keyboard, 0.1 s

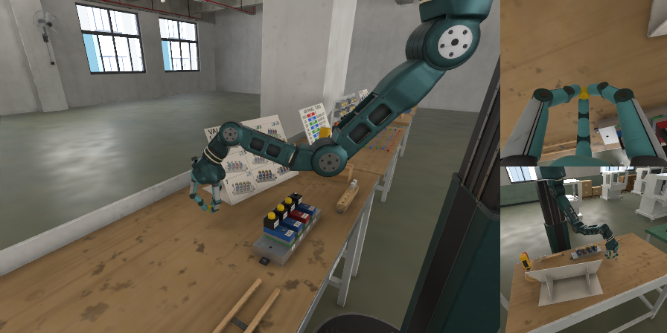R -120 408 670, -1 100 1, 100 1 9, 15, tips 0 -14 152, 14 8 152, -14 8 152. Base. Camera 493, 0 38 93, 100 -1 0

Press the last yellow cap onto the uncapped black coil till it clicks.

> d22 r10 w5 q1 x14
